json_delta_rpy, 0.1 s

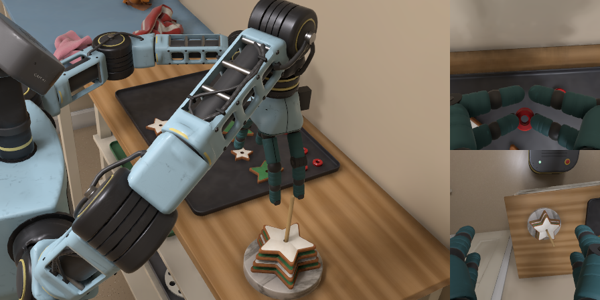R 398 -257 370, 0 0 -100, 0 100 0, 112, tips 19 -66 131, 19 66 131, -19 66 131, -19 -66 131. L 717 311 59, 53 2 -85, 4 -100 0, 3, tips 19 11 107, 19 -8 105, -19 -14 109, -19 14 109. Base. Camera 73 -852 912, 31 73 -61, 93 -37 4

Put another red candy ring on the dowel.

{"left": {"position": {"x": -7.9, "y": -21.2, "z": 8.2}, "rotation": {"roll": 0.0, "pitch": 0.2, "yaw": -1.5}, "grip": 0.02}}
